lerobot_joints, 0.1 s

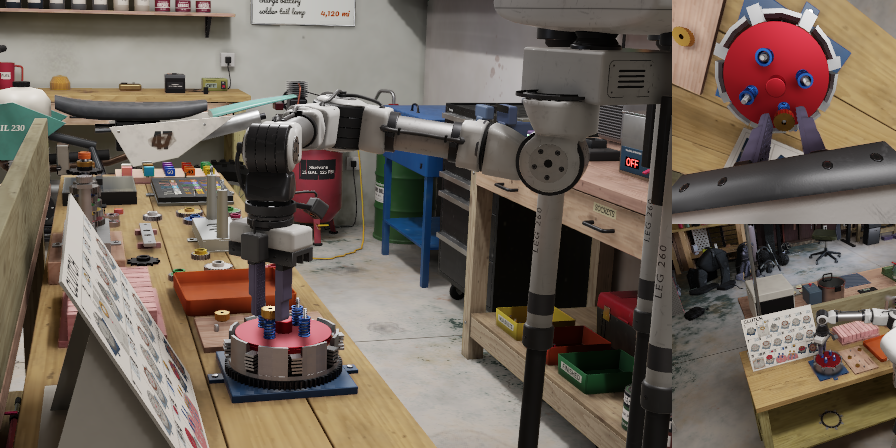R joints 46 96 -89 101 97 -90 26, 748 46 110, -1 0 -100, -50 87 0, 31. Torso joints 671. Base. Camera 1221 1221 511, -43 -88 -22, -90 43 2
{"j1.pos": 45.6, "j2.pos": 96.2, "j3.pos": -89.0, "j4.pos": 101.0, "j5.pos": 96.6, "j6.pos": -89.8, "j7.pos": 25.5, "grip.pos": 28, "t1.pos": 670.7, "forward.pos": 0.0, "left.pos": 0.0, "turn_left.pos": 0.0}

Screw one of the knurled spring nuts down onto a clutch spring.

{"j1.pos": 45.8, "j2.pos": 95.9, "j3.pos": -88.4, "j4.pos": 101.1, "j5.pos": 96.5, "j6.pos": -90.1, "j7.pos": -4.6, "grip.pos": 28, "t1.pos": 667.9, "forward.pos": -0.2, "left.pos": -0.1, "turn_left.pos": 0.0}
